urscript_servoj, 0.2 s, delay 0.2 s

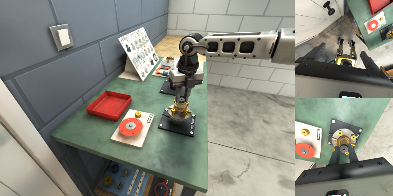R joints 114 60 -119 93 -79 82 43, 462 -348 133, 0 0 -100, -23 -97 0, 25. L joints 156 22 -124 77 -33 104 -137, 380 136 457, 0 0 -100, 0 -100 0, 110. Torso joints 430. Base. Head -25 36. Camera 119 -37 459, 73 -34 -59, -42 -91 0
servoj([1.9834, 1.0492, -2.0720, 1.6285, -1.3743, 1.4230, 0.7508]) # right
rq_move(197) # right
servoj([2.7314, 0.3786, -2.1663, 1.3420, -0.5673, 1.8205, -2.3836]) # left
rq_move(0) # left
set_torso([0.430])
set_base([0.000, 0.000, 0.0000])
set_head([-0.4368, 0.6283])

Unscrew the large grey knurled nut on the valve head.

servoj([1.9537, 1.0551, -2.0340, 1.6272, -1.3898, 1.4374, -0.2168]) # right
rq_move(208) # right
servoj([2.7311, 0.3802, -2.1669, 1.3467, -0.5680, 1.8171, -2.3824]) # left
set_torso([0.431])
